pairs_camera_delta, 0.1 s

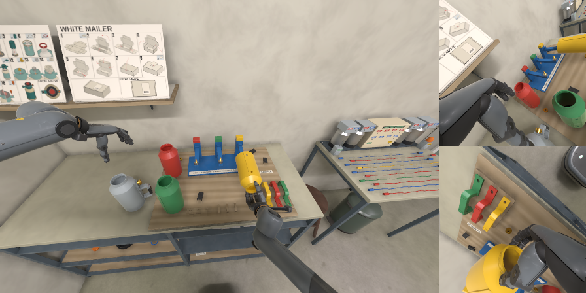R 171 208 734, -9 -67 73, -3 74 67, 59, tips 17 9 124, 27 83 125, 6 87 125, -16 80 121. L -390 11 575, 0 75 66, -35 62 -70, 87, tips 17 5 124, 28 -99 125, 6 -99 125, -17 -99 121. Base. Head -5 41. Camera 794, 0 -75 -66

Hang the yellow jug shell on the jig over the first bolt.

R: position x=-4 y=-22 z=+30 grip=-14 thumb thumb_x=+7 thumb_y=+57 thumb_z=-22 index index_x=-3 index_y=-35 index_z=-9 middle middle_x=+0 middle_y=-22 middle_z=-4 ring ring_x=+0 ring_y=-7 ring_z=-1 | L: position x=+0 y=+0 z=+0 grip=+1 thumb thumb_x=+0 thumb_y=+0 thumb_z=+0 index index_x=+0 index_y=-1 index_z=-1 middle middle_x=+0 middle_y=+0 middle_z=+0 ring ring_x=+0 ring_y=-1 ring_z=+0 | base forward=+0 left=+0 turn_left=+0.0 | head pan=+0.1 tilt=+0.0
